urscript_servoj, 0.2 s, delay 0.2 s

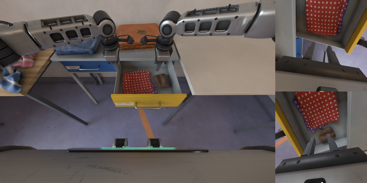R joints 97 28 -108 90 90 -69 -28, 505 -103 861, 14 4 -99, 99 1 14, 38. L joints 85 30 -91 91 79 -81 -29, 505 108 862, 15 -3 -99, -99 0 -15, 39. Torso joints 357. Base. Head 0 57. Camera 110 0 1216, 54 0 -84, 0 -100 0
servoj([1.6987, 0.4829, -1.8921, 1.5717, 1.5782, -1.2103, -0.4920]) # right
rq_move(166) # right
servoj([1.4787, 0.5265, -1.5797, 1.5827, 1.3762, -1.4200, -0.4983]) # left
rq_move(164) # left
set_torso([0.357])
set_base([0.000, 0.000, 0.0000])
set_head([0.0005, 1.0014])

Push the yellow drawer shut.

servoj([1.7140, 0.5073, -1.9075, 1.6745, 1.5161, -1.1982, -0.3923]) # right
rq_move(175) # right
servoj([1.5010, 0.5746, -1.5662, 1.6336, 1.4037, -1.4601, -0.4938]) # left
rq_move(136) # left
set_base([0.000, 0.000, -0.0001])
